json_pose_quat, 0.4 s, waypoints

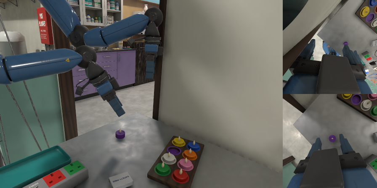R 499 55 920, 47 18 -87, 36 -93 0, 62. L 601 206 1031, 0 0 -100, 0 -100 0, 94. Camera 651 -564 1197, -11 94 -32, 99 12 4
{"right": {"position": [0.499, 0.055, 0.920], "rotation": [0.047, -0.950, -0.177, -0.255], "gripper": 0.062}, "left": {"position": [0.601, 0.206, 1.031], "rotation": [0.000, -1.000, 0.000, 0.000], "gripper": 0.094}}

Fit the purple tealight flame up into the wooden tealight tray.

{"right": {"position": [0.499, 0.055, 0.895], "rotation": [0.047, -0.952, -0.170, -0.250]}, "left": {"position": [0.601, 0.206, 1.006]}}
